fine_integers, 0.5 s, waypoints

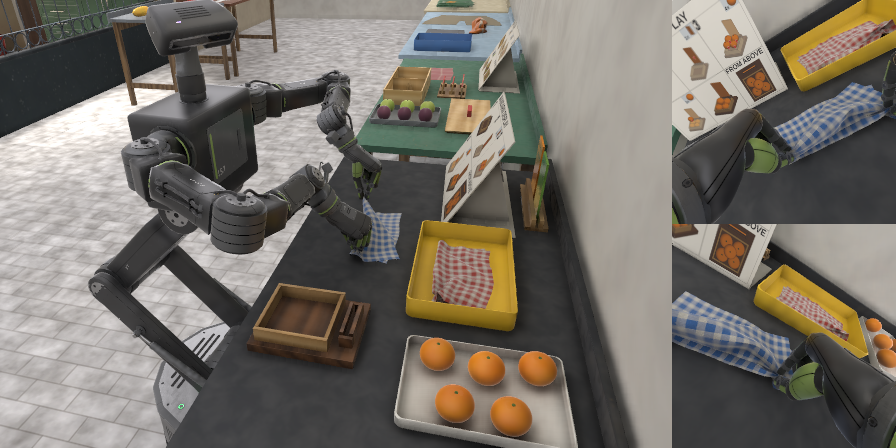R 436 -6 28, 0 17 -98, 100 9 1, 0, tips 16 38 124, 16 53 125, 6 45 63, -11 43 56, -22 41 51. L 395 186 70, 0 -18 -98, -98 -19 4, 0, tips 14 -38 125, 17 -52 126, 6 -45 63, -10 -43 56, -22 -42 51. Base. Camera 753 -1001 711, -30 81 -51, 94 34 -2
43558,-643,2766,-20338,-22294,-1925,0,1565,3844,12415,1636,5338,12533,641,4532,6337,-1054,4292,5616,-2212,4123,5109,39541,18645,7018,23126,-18970,1709,0,1444,-3834,12545,1653,-5161,12559,647,-4481,6278,-977,-4260,5568,-2176,-4183,5088,0,0,0

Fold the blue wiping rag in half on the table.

43545,-643,2773,-20337,-22295,-1928,0,1542,4615,12209,1730,4575,12253,638,4550,6297,-1007,4268,5631,-2171,4116,5113,38044,18552,8464,22432,-18209,1033,0,1659,-6088,11666,2009,-3363,11736,649,-4483,6268,-994,-4213,5606,-2140,-4184,5091,-12,16,1
